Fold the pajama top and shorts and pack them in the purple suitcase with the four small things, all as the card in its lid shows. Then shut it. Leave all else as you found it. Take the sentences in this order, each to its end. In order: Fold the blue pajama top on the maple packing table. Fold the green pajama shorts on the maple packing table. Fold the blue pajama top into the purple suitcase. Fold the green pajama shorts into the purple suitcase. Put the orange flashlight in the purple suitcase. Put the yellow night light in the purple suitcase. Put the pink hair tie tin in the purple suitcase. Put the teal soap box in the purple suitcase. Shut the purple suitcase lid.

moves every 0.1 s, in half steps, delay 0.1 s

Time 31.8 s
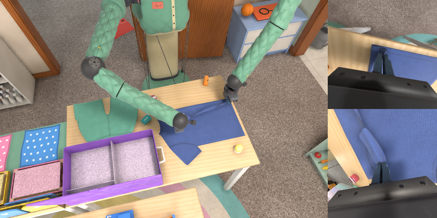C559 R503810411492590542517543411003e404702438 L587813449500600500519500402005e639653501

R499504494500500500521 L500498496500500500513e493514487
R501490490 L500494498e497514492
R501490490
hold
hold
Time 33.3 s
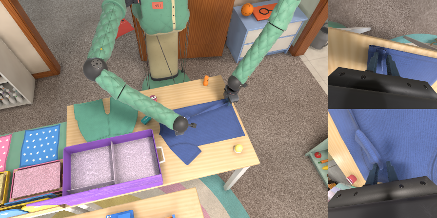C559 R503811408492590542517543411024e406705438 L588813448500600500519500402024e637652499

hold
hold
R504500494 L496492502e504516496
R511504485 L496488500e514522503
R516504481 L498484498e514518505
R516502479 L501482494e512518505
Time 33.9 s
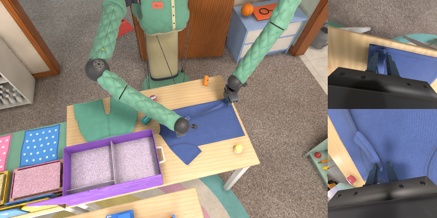C559 R505812406492590542517543411024e408705438 L587812447500600500519500402024e638653501

R516500477 L499476492e512514505
R516498475 L499470490e519520512
R516494475 L501462488e528522520
R516490477500500500500 L501456490e522512520
R514478475 L501442488
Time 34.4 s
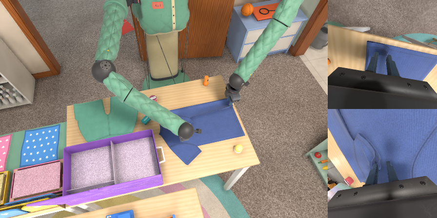C559 R510812399492590543517543411024e416707437 L588804444500600500519500402024e644654506

R512470477 L499432488
R508452477 L499424490
R504440474 L501426490
R501458484e528488498 L501452494
R500486498e528504498
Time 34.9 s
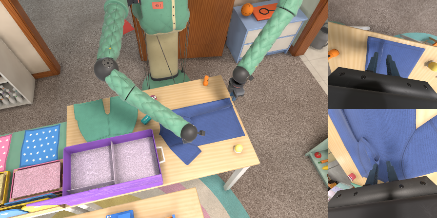C559 R513801392492590542517543411024e420704437 L589787441500600500519500402024e647646514

hold
hold
hold
hold
L500494504
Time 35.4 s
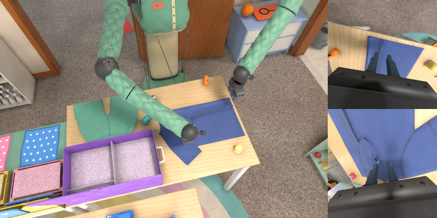C559 R513801392492590543517543412024e421702436 L589786441500600500519500402024e647645515

L504492504
R498496502 L507492507498498500500
L509492507
L511488507500498502500e504508500
L515486507500496502500e506504504
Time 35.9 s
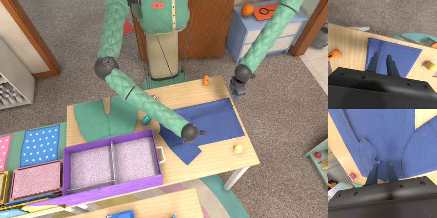C559 R513801392492590542517543411024e420702436 L591785442499600500520500402024e649644517

L517484510498496502500e507504507
L519484514498496502500e511508511
L521484514500496502500e513508513
L523482514500496502500e513506515
L525480516498496502500e511500517
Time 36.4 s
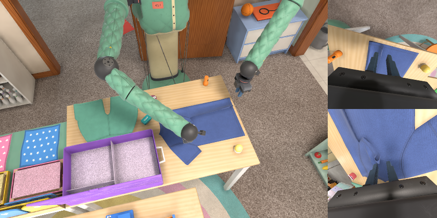C559 R513801392492590543517543411024e420702436 L597781444497600499523499403024e652642523

L527480518498494504500e514502521
L527480518498494504500e516504523
L526478520498494504500e518506528
L526478522497494506500e518506530
L528478524497494506500e519504534
